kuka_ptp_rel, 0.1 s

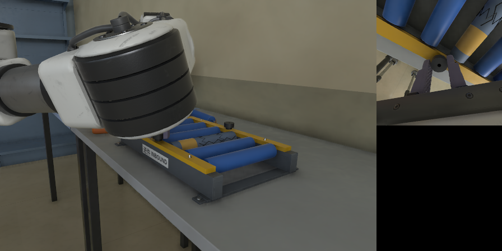R joints 65 94 -70 135 107 -101 -161, 563 10 878, 0 -1 -100, 80 -61 1, 27. Torso joints 504. Base. Camera 342 -560 1043, 45 86 -24, 89 -46 2

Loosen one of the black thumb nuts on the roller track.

PTP_REL {A1 0.55, A2 1.59, A3 -0.68, A4 -0.04, A5 0.66, A6 1.61, A7 9.87}
GRIP(42.1)
